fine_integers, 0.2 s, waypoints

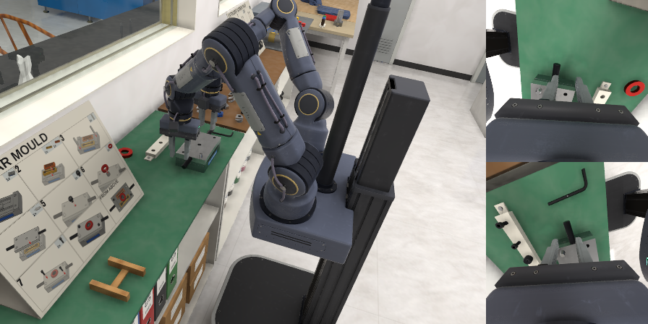R 403 -121 77, -1 0 -100, -98 21 1, 34. L 419 83 69, -1 -1 -100, 99 12 -2, 34. Base. Camera 45 984 724, 16 -81 -56, -95 -27 13
40342,-12064,7723,19686,-24382,-9,3377,41858,8286,6903,-20805,-23458,240,3377,0,0,0

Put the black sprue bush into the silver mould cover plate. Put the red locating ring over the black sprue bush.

44776,-10723,8547,14426,-27812,-45,4177,48038,7883,7027,-18548,-25233,137,3377,6,9,0
